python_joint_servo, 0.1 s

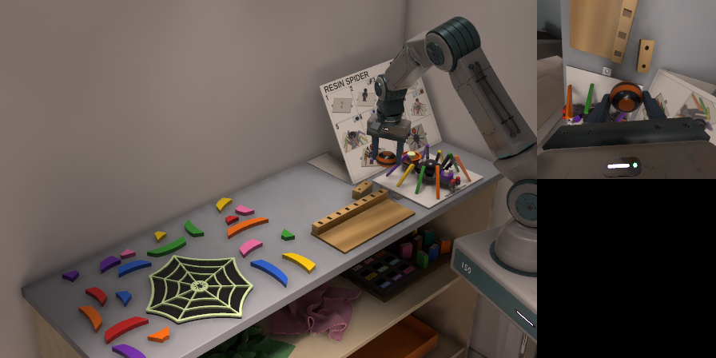R joints 60 36 -30 104 18 43 43, 107 -516 108, -8 -7 -99, 62 -78 0, 57. Torso joints 542. Base. Camera 1200 1038 1108, -37 -79 -50, -91 42 0
arm.servo_j([1.047, 0.622, -0.529, 1.809, 0.321, 0.744, 0.757])
arm.gripper.move(0.057)
torso.move(0.542)
base.move(0.000, 0.000, 0.000)

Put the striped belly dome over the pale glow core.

arm.servo_j([1.133, 0.659, -0.589, 1.731, 0.350, 0.818, 0.815])
arm.gripper.move(0.047)
